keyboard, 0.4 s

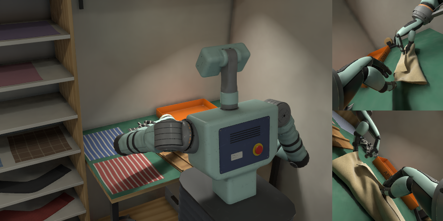R 272 964 1688, -26 92 30, -61 -40 68, 0, tips 13 33 105, 19 41 105, 4 36 104. L 147 963 1648, 40 91 9, -40 26 -88, 21, tips 13 -23 104, 17 -56 105, 3 -56 105. Base. Camera 1013, 1 44 90, 100 -2 0

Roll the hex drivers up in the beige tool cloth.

L> d12 r13 w4 i5 e10 j5 x1
